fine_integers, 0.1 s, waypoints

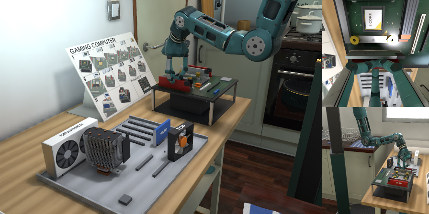R 372 -277 144, 0 0 -100, -45 89 0, 1, tips 0 -5 149, 6 3 151, -12 7 152. Base. Camera 434 757 488, -1 -91 -41, -100 1 0
37207,-27678,14443,-7295,30535,62,80,0,-533,14854,562,325,15148,-1237,714,15227,0,0,0

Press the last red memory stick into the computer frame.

37209,-27482,14236,-7379,30524,84,537,0,-815,14810,705,449,15197,-1419,819,15211,110,1,-4
